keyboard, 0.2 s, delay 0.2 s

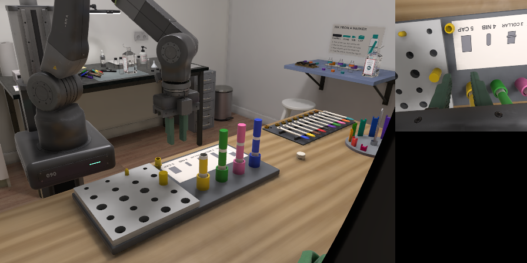R -50 328 741, 0 100 0, 79 0 62, 28. Camera 464, 0 39 92, 100 -1 0

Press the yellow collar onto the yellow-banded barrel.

> a18 f24 w14
